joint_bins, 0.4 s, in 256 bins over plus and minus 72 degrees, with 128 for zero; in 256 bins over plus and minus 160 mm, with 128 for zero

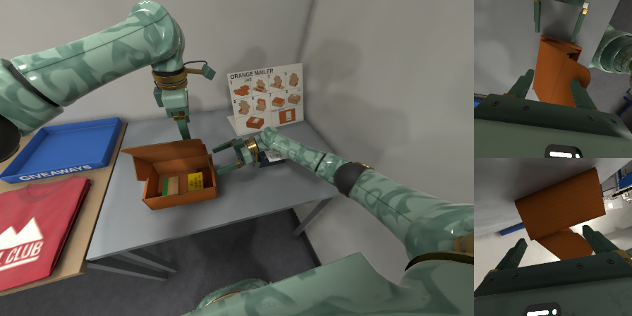R joints 53 29 -56 68 147 -71 117, 539 -55 91, 0 96 -27, -99 3 12, 110. L joints 103 9 -82 73 135 -125 16, 531 21 268, 1 1 -100, -100 4 -1, 72. Torso joints 315. Base. Head -16 49. Camera 150 -21 547, 63 -18 -76, -27 -96 0

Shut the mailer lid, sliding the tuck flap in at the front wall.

129 127 128 127 128 127 128 255 128 128 128 128 128 128 128 168 128 128 128 128 128 128
